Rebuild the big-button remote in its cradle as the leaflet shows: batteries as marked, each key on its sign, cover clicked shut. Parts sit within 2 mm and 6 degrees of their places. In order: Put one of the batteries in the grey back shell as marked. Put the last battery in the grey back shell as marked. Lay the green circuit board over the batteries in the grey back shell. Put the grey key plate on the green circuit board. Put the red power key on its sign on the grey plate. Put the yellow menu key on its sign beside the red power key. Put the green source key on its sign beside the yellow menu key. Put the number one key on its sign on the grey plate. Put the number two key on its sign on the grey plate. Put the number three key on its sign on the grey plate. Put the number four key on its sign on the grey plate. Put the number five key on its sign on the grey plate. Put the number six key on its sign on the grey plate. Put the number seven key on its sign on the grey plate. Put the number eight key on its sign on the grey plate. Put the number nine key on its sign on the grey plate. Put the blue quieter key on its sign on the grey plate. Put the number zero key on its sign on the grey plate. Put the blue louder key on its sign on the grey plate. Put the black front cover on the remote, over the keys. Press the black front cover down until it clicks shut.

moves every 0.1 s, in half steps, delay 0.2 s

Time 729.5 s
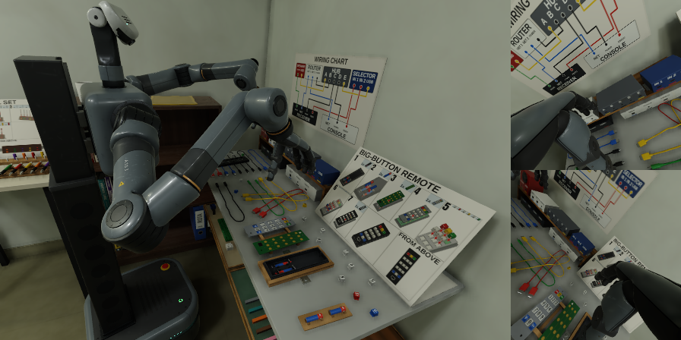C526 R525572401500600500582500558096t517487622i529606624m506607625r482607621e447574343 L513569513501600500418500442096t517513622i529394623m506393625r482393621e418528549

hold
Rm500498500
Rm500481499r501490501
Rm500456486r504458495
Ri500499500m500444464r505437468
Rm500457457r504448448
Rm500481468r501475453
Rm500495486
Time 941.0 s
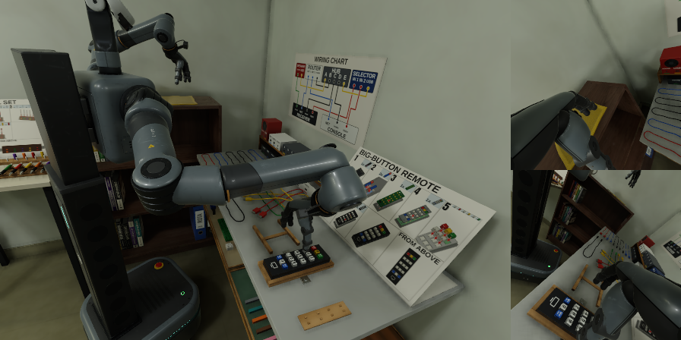C526 R532605377501600501463499593080t517498623i528595625m506595625r487540566e458558351 L414534558501600500484500401096t517513622i529394623m506393625r482393621e326508557

hold
hold
hold
hold
hold
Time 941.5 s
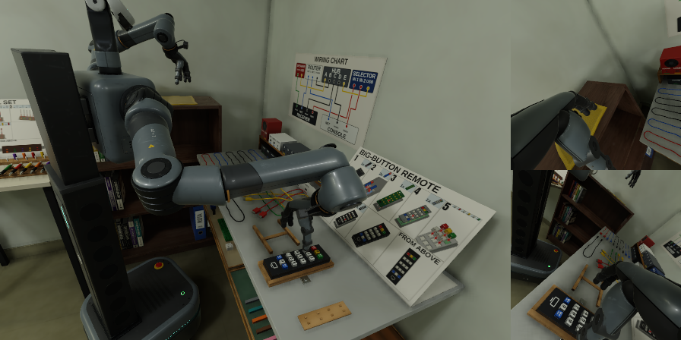C526 R532605377501600501463499593080t517498623i528595625m506595625r487540566e458558351 L414534558501600500484500401096t517513622i529394623m506393625r482393621e326508557

done
